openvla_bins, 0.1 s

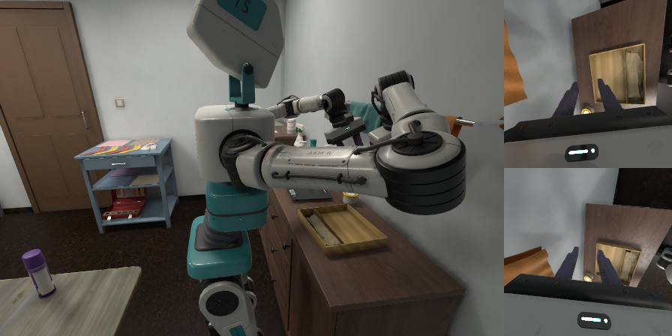R 419 18 649, 43 74 52, -89 43 13, 46. L 385 -6 866, 42 88 21, -90 44 -4, 48. Base. Camera 588, -2 -94 -35

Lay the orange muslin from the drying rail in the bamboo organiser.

130 117 124 127 130 125 91 131 115 121 129 129 124 94 128 128 128
